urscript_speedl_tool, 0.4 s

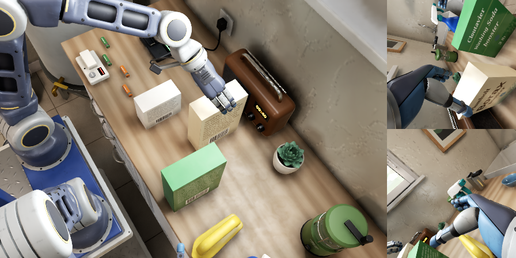R 47 721 74, 37 -9 93, 93 10 -36, 81, tips 13 -10 103, 18 89 104, 3 90 105, -11 90 102. L 81 722 459, 33 92 22, -55 -1 84, 81, tips 13 8 104, 18 -86 105, 3 -88 106, -11 -88 102. Camera 964, 3 89 45, 100 -4 0

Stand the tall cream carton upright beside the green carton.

speedl(in_tool([0.000, 0.000, 0.000, 0.00, 0.00, 0.00]), a=5) # right
rq_move(0) # right
set_thumb([0.000, 0.000, 0.000]) # right
set_index([0.000, 0.000, 0.000]) # right
set_middle([0.000, 0.000, 0.000]) # right
set_ring([0.000, 0.000, 0.000]) # right
speedl(in_tool([0.000, 0.000, 0.098, 0.00, 0.00, 0.00]), a=5) # left
rq_move(0) # left
set_thumb([0.000, 0.000, 0.000]) # left
set_index([0.000, 0.000, 0.000]) # left
set_middle([0.000, 0.000, 0.000]) # left
set_ring([0.000, 0.000, 0.000]) # left
